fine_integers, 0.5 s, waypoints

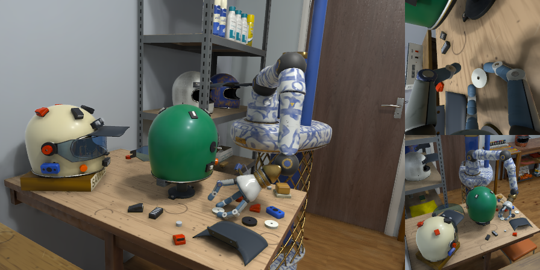R 514 237 24, 64 -49 -59, -47 36 -81, 50, tips 0 -33 147, 29 15 146, -29 15 146. Base. Camera 1078 852 429, -61 -77 -21, -79 61 5
51383,23681,2389,-10995,22404,-11344,5025,0,-3336,14695,2919,1516,14632,-2946,1516,14629,0,0,0

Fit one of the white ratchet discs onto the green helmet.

51422,23627,2235,-10924,22377,-11426,2406,0,-2470,14594,2220,1314,14554,-2252,1307,14553,1,16,3
